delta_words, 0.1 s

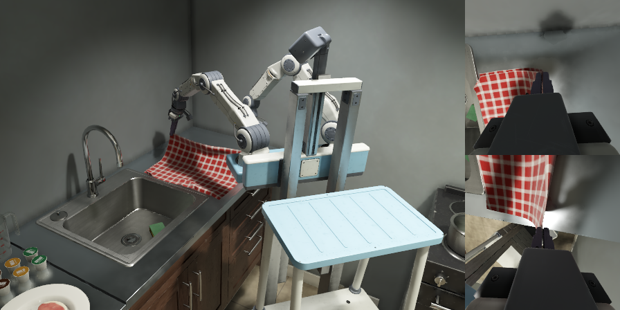R 82 842 1692, -9 98 -17, 46 20 87, 2. L -296 839 1888, -25 95 20, 48 -6 88, 2. Camera 1886, 1 45 89, 100 -3 0

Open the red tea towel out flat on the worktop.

R right 25 down 48 away 46 tipaway 1 tipright 1 close 2 L right 25 down 49 away 47 tipaway 1 tipleft 2 close 2
